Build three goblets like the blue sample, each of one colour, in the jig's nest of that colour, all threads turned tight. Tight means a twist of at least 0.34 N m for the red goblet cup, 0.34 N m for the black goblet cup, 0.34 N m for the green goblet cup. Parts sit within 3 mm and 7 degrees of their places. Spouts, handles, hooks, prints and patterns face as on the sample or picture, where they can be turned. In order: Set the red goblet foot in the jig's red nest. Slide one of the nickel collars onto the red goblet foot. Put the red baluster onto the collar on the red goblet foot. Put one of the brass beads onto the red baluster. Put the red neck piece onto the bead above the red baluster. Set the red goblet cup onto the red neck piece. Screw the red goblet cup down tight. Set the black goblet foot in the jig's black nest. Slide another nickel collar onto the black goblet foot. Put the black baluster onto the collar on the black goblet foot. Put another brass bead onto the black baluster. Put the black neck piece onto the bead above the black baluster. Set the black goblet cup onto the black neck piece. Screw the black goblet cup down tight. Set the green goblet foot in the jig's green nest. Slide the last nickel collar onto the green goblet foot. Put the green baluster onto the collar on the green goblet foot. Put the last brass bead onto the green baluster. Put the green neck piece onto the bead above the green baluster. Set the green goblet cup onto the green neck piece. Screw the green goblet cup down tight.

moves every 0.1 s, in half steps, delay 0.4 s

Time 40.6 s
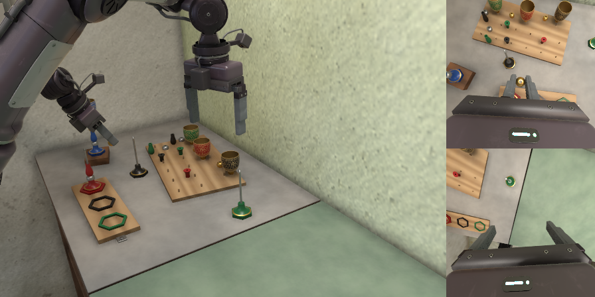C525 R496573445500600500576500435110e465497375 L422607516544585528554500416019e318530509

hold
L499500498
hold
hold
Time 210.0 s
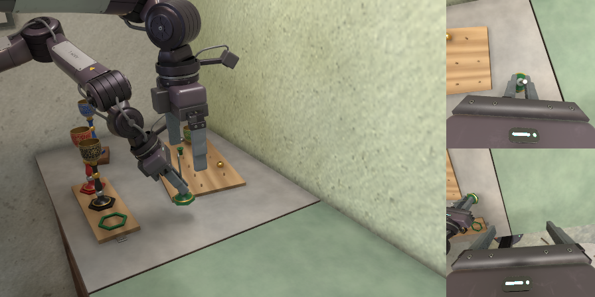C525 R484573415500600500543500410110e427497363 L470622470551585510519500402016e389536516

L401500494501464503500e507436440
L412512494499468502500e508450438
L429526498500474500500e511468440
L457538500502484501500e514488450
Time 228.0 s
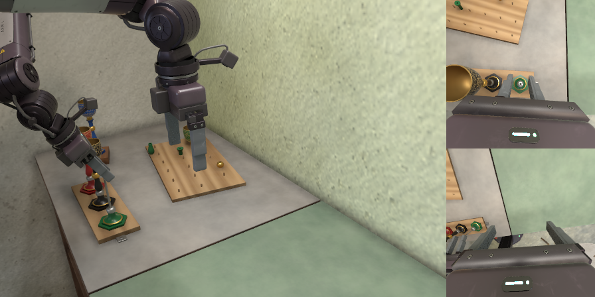C525 R483573414500600500543500410110e427497363 L430607470546585524547500412033e379508509

L538498598500494500500e471518541
L534498600500494500500e473520537
L528498603501494498500e470532545
L518498606501494498500e468540548
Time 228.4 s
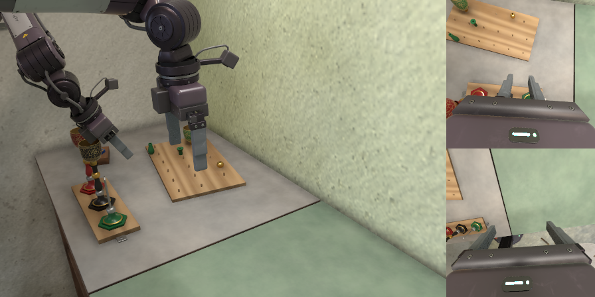C525 R484573415500600500543500410110e427497363 L438603486544586526551500414033e370508521

L506500607500494500500e462544549
L494500607500494500500e455544547
L482498606501494498500e450536539
L475498603501494498500e447540537
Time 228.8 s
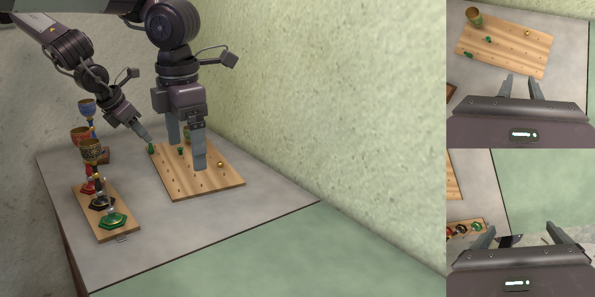C525 R483573415500600500543500410110e427497363 L446603512543586528555500416033e362513530

L471498601500494500500e450538532
L470506603500494500500
L473520595501494498500e462540521
L476538583501494498500e474542517
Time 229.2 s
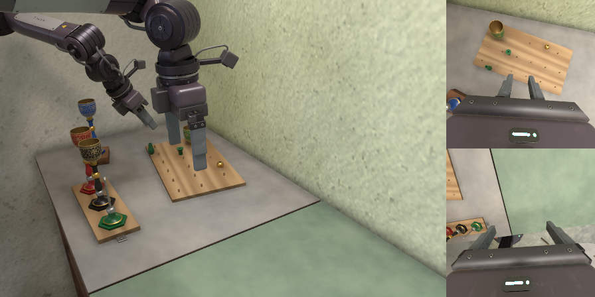C525 R483573415500600500543500410110e427497363 L445603536542586530559500419033e352521541

L482558563
L489570538500498500500
L492566516
L496550502
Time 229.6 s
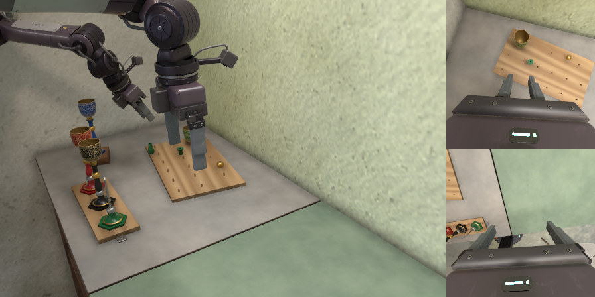C525 R483573415500600500543500410110e427497363 L439607558540586532562500422033e340530547

L498526496
L499506497
hold
hold
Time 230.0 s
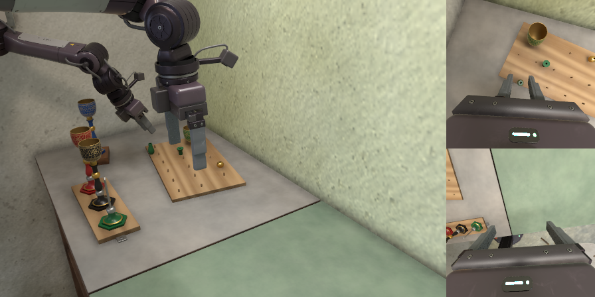C525 R483573415500600500543500410110e427497363 L437622566540586532563500423033e338537549

hold
hold
L499496494
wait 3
L499518497
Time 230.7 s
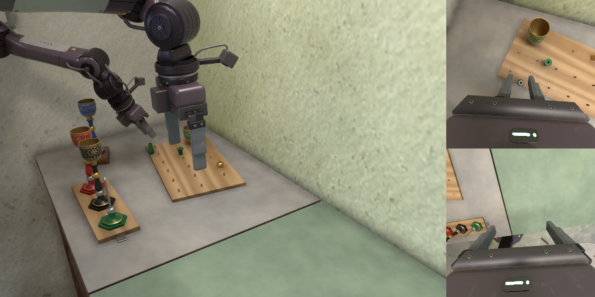C525 R483573415500600500543500410110e427497363 L437624566540586532563500423033e339538549

L501538496
L498548496
L499546497
L498538496
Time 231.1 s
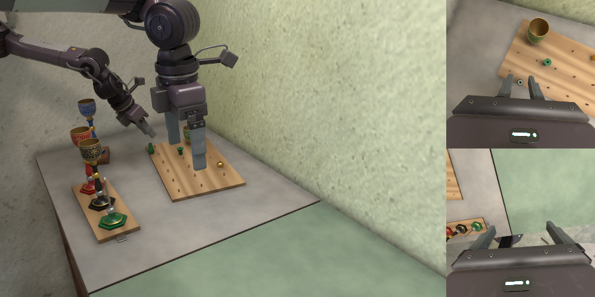C525 R483573415500600500543500410110e427497363 L437624565540586532563500423033e339538549

L497526498e512518501
L498512499e507514500
Le503508499
hold
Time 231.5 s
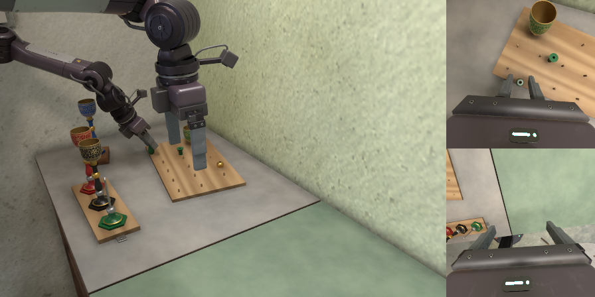C525 R483573415500600500543500410110e427497363 L437634565540586532563500423033e341542549

hold
L498498499500500500482
hold
hold
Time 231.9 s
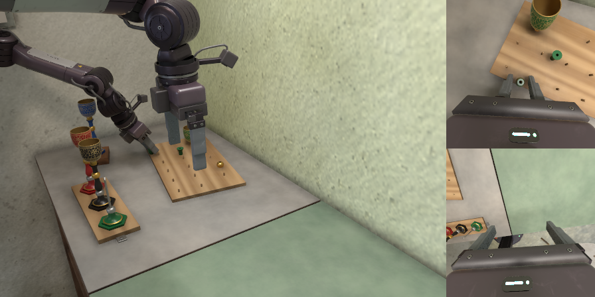C525 R483573415500600500543500410110e427497363 L437637565540586532563500423033e342544549

hold
hold
hold
L499498497500500500494
hold
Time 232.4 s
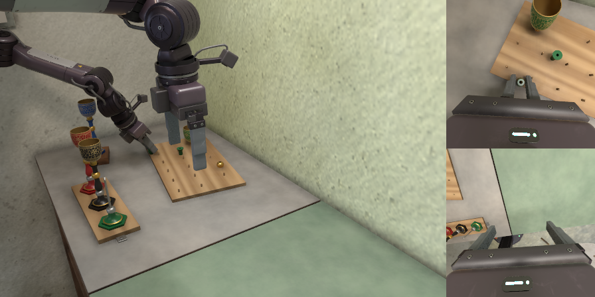C525 R483573415500600500543500410110e427497363 L437638565540586532563500423020e342544549

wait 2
L497474498
L497446498
L499418497
L499402494
L498394484
L496396473502502501500e497462493
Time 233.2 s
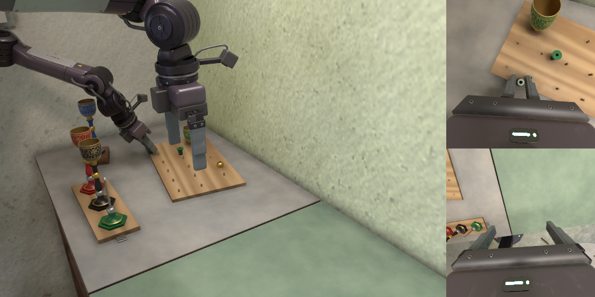C525 R483573415500600500543500410110e427497363 L437636565540586532563500423020e341544549

L496404456502504501500e500464493
L495414439500506500500e503468492
L494432419500508500500e508470491
L493448406500510500500
